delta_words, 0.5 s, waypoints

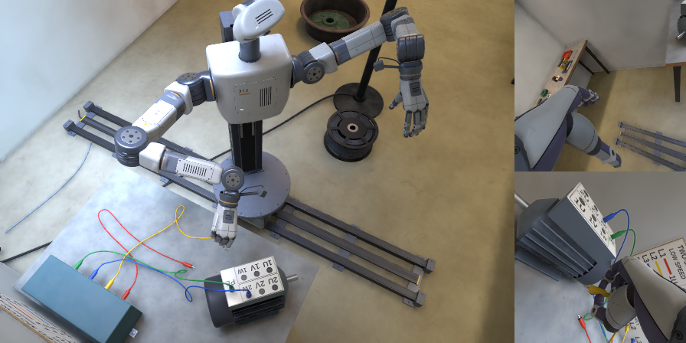R -118 1118 428, -33 92 -20, 10 -18 -98, 2, tips 18 34 106, 18 57 108, 7 45 62, -11 43 56, -22 41 51. L 452 902 754, 0 100 0, -25 0 97, 96, tips 15 12 123, 21 -106 124, 4 -106 125, -13 -107 122, -28 -104 102. Base. Camera 1289, 0 85 53, 100 1 0

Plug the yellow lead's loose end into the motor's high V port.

R right 43 up 63 near 65 tipnear 3 ccw 8 tipleft 21 close 2t502516491i503485491m500500500r500500500l501500501 L right 0 tipaway 0
